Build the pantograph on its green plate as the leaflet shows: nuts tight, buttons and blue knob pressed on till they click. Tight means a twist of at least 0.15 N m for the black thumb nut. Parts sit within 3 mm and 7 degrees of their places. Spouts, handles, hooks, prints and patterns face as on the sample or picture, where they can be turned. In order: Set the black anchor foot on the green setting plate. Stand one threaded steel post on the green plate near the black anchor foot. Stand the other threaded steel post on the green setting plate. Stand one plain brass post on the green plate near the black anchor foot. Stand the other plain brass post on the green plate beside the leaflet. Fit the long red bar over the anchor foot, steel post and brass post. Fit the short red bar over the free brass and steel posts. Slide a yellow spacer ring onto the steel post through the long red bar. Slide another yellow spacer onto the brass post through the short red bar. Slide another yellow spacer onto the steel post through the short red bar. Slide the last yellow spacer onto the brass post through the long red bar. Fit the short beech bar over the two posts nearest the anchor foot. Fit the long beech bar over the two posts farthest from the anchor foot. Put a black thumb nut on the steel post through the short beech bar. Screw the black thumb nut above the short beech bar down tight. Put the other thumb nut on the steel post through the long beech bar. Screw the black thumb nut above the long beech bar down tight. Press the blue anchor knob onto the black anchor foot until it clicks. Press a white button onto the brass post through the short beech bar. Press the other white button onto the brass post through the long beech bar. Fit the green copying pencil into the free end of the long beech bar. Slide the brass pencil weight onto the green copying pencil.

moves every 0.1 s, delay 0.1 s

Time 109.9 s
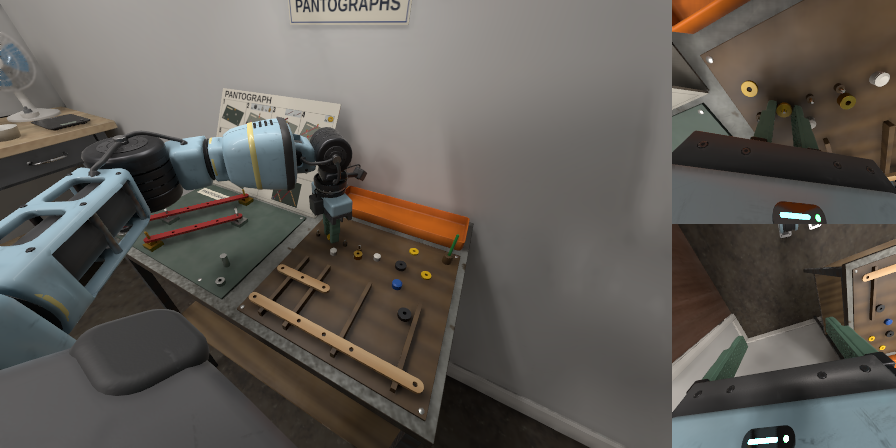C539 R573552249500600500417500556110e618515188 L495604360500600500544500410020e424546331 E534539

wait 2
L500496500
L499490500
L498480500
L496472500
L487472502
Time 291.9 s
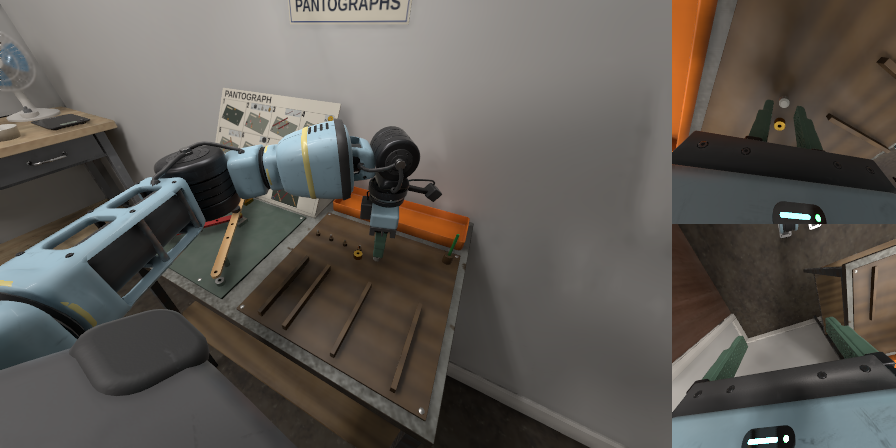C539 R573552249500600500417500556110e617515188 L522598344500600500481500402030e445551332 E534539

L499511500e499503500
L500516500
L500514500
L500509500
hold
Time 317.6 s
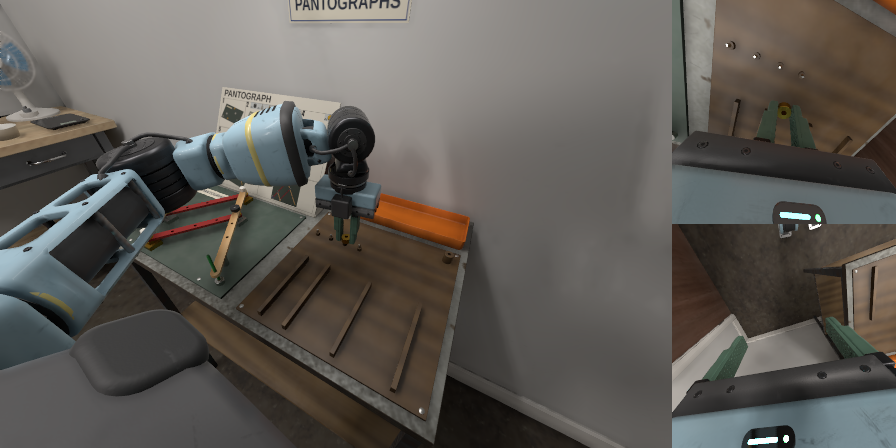C539 R573551249500600500417500556110e617515188 L503589343500600500594500465018e427547332 E534539

L475486493e476491495
L474488493
L472489492
L463493489
L453496486
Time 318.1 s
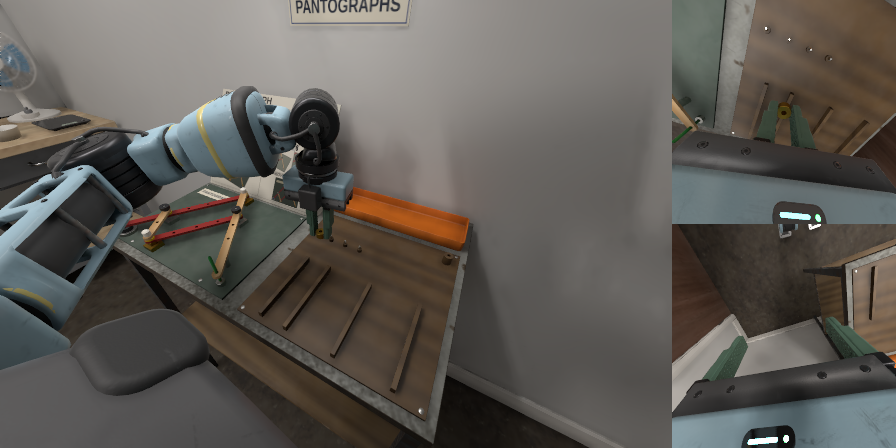C539 R573552249500600500417500556110e618516188 L489583339500600500594500465018e414545329 E534539

L447499484
L448500484
L449500484
L448500485
L450500486
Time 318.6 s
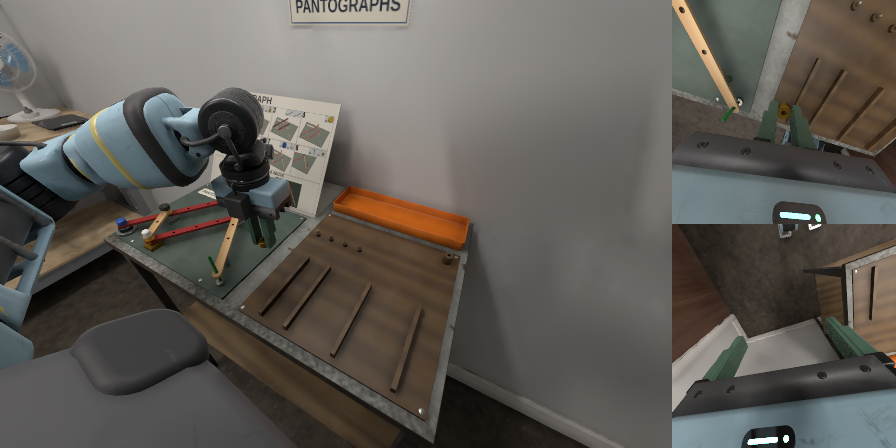C539 R573552249500600500417500556110e618516188 L462582331500600500594500465018e388545317 E534539

L455500487
L466500489
L477500493
L486500496
L491500498
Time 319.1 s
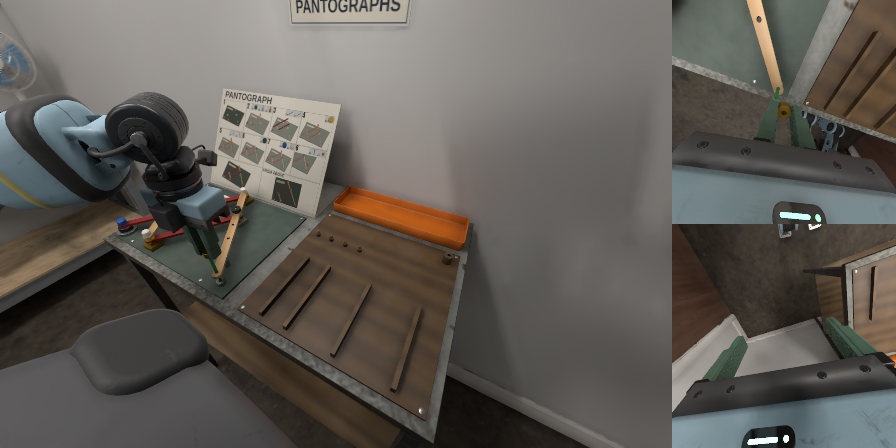C539 R573552249500600500417500556110e618516188 L441582325500600500594500465018e370545299 E534539

L495500499
hold
L499500500
hold
hold
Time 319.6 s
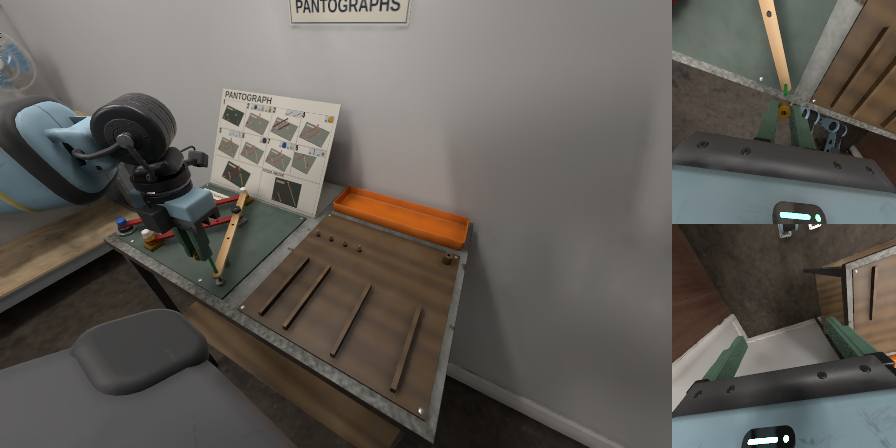C539 R573552249500600500417500556110e618516188 L438582324500600500594500465018e368545296 E534539

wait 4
L501501502
L502502504
L503505507
L503508508
L502507506
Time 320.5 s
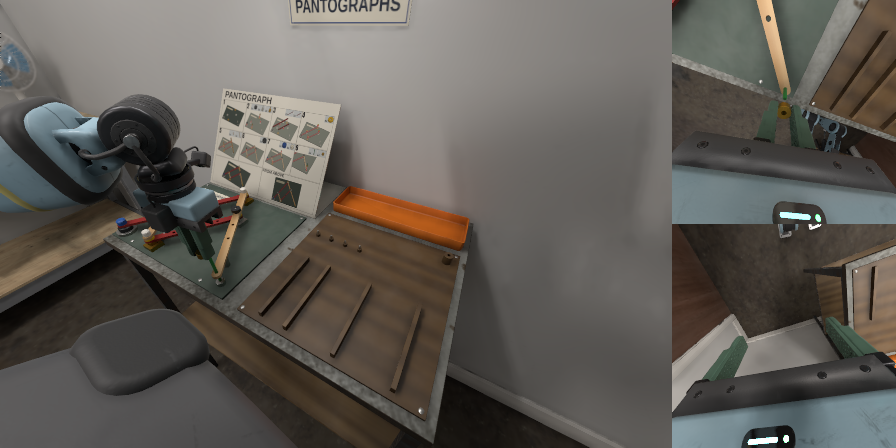C539 R573552249500600500417500556110e618516188 L438583326500600500594500465018e369545297 E534539

L501505503
L500504501
L500504500
L500505499
L500507499
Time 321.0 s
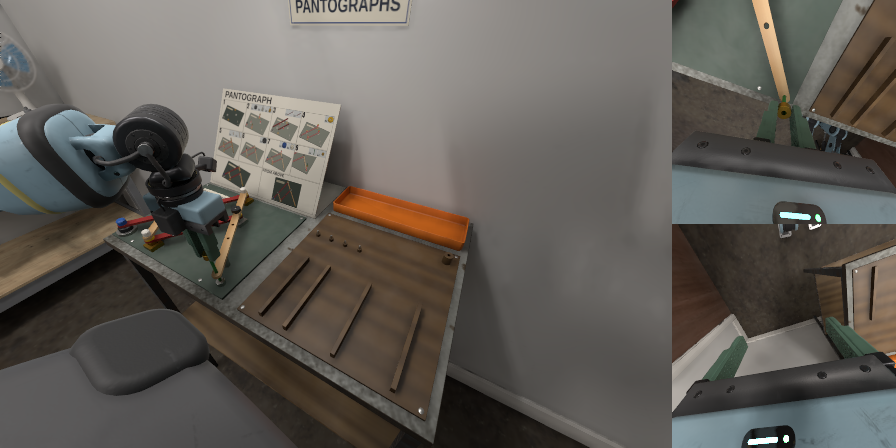C539 R573552249500600500417500556110e618516188 L439586328500600500594500465018e369545298 E534539

L500510500
L500511500
L501512500
L500512499
L500512499
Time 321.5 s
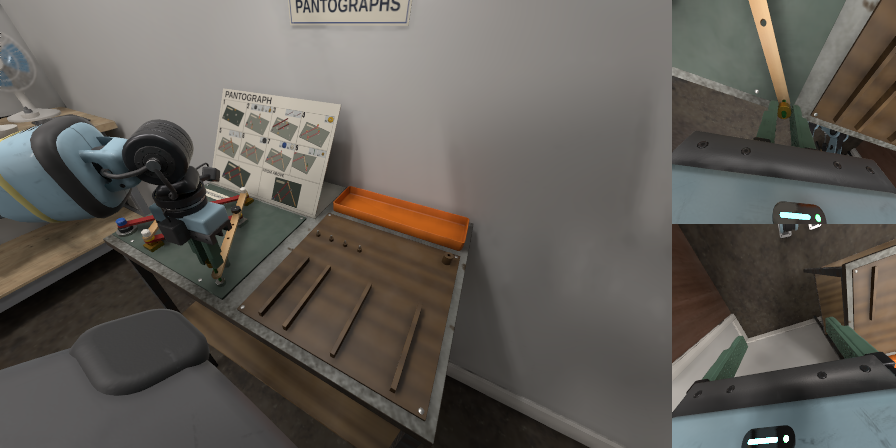C539 R573552249500600500417500556110e618516188 L439592328500600500594500465018e369545297 E534539

L500511500e500503500
L500509500e500503501
L500505500e500502501
hold
hold
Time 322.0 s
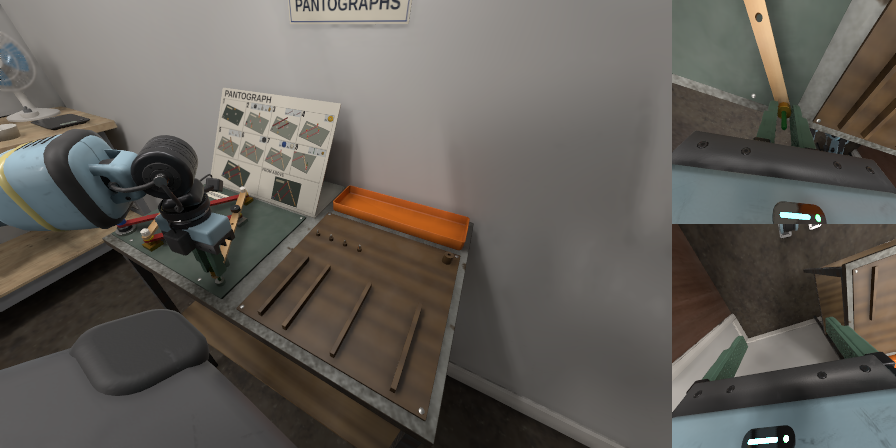C539 R573552249500600500417500556110e617515188 L439596327500600500594500465018e368546297 E534539

L500501500500500500512
hold
hold
hold
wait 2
L500497500
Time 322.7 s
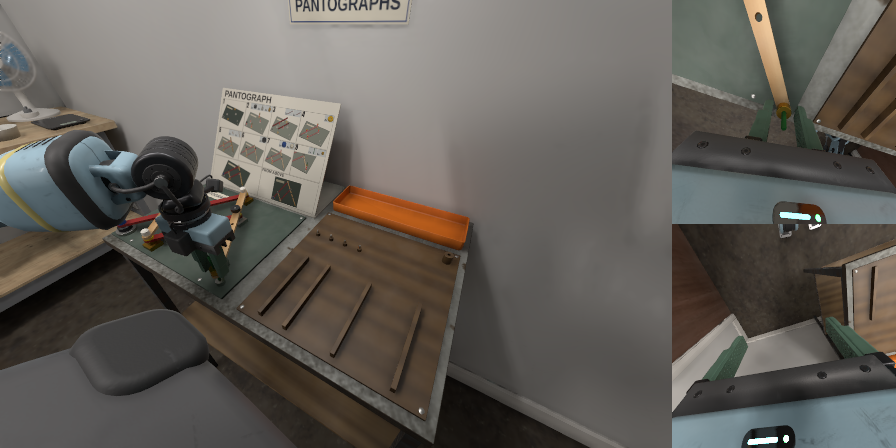C539 R573552249500600500417500556110e617515188 L439596327500600500594500465030e368546297 E534539

L500493500
L500484500
L500476500
L500472500
L499472501
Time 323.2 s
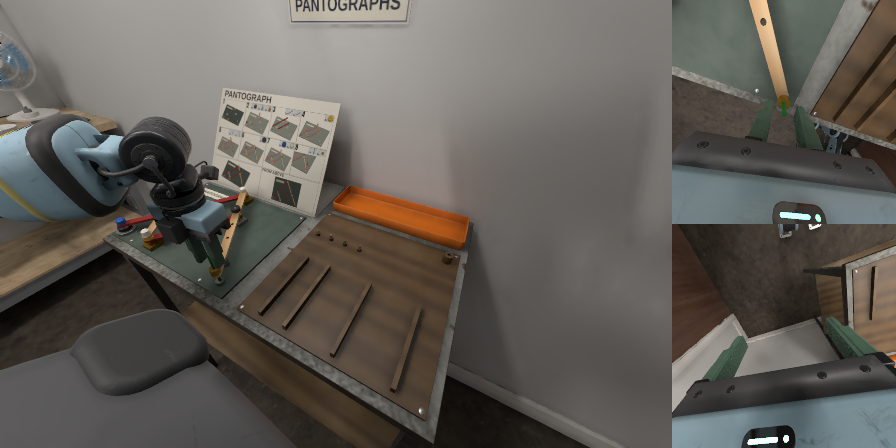C539 R573552249500600500417500556110e617515188 L439588327500600500594500465030e369546297 E534539

L495478501
L488484501
L476489502
L467492503
L462493502e484503473
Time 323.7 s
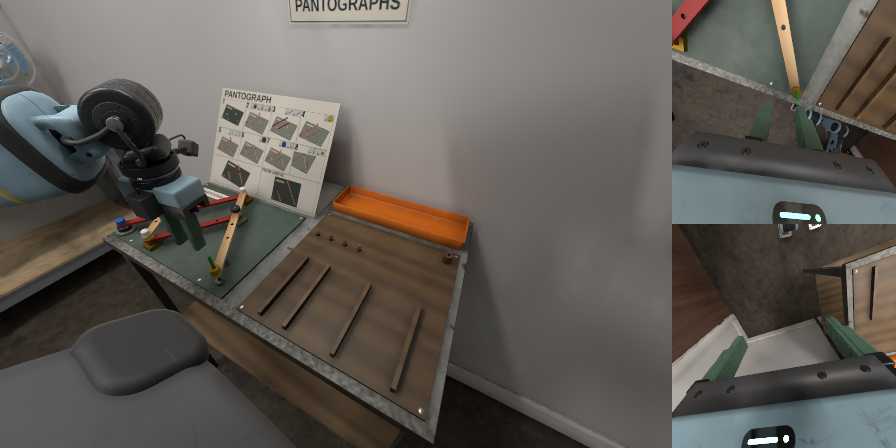C539 R573552249500600500417500556110e617515188 L431578328500600500594500465030e367545294 E534539

L461492503500500500530e486504473
L460492503
L461493503e489495473
L464493503e491490475
L469494502e493488478
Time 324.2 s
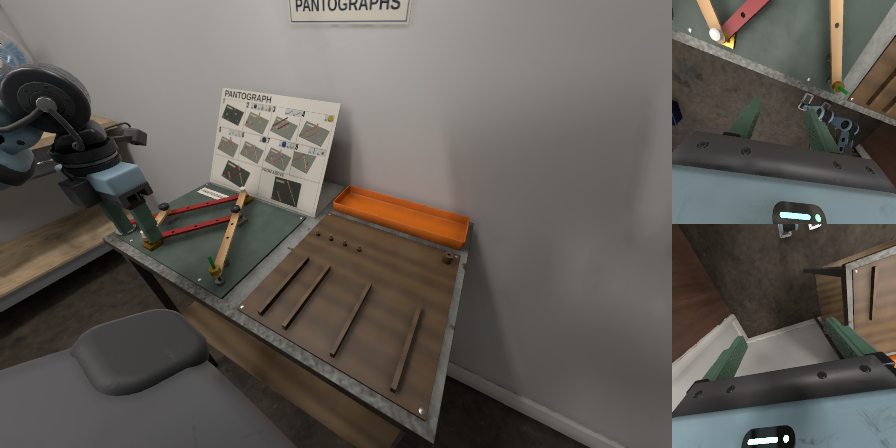C539 R573552249500600500417500556110e618515188 L410574330500600500594500465060e359545279 E534539

L480495502e496488485
L490497502e498492492
Le499498497
hold
hold
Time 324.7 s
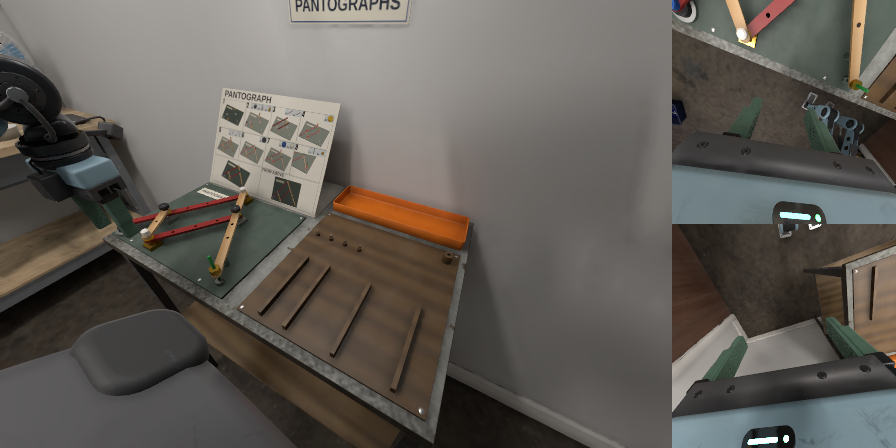C539 R573552249500600500417500556110e617515188 L402573331500600500594500465060e357540272 E534539

hold
hold
hold
hold
hold
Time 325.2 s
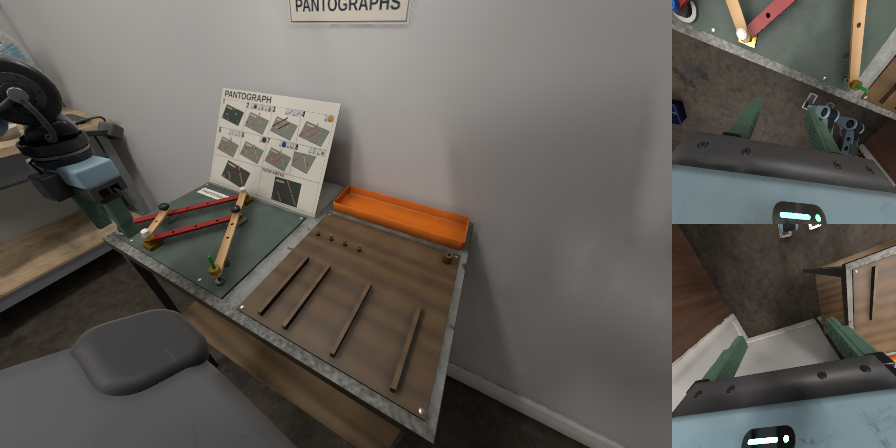C539 R573552249500600500417500556110e617515188 L402573331500600500594500465060e357540272 E534539

hold
hold
hold
hold
hold
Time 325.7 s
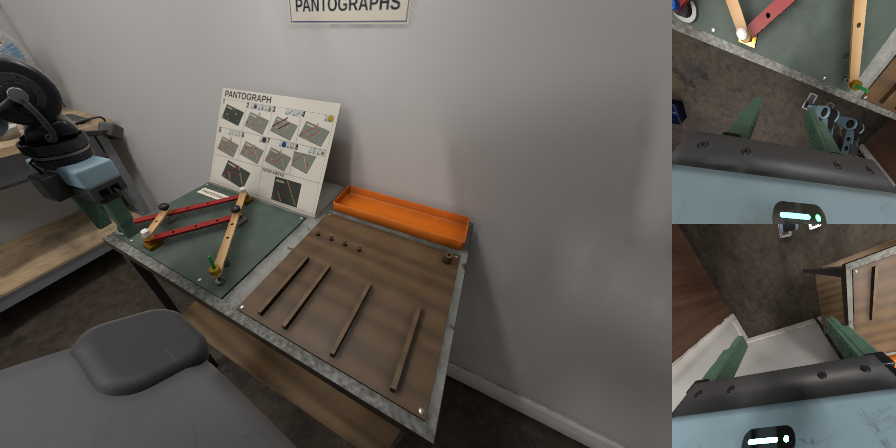C539 R573552249500600500417500556110e617515188 L402573331500600500594500465060e357540272 E534539

done
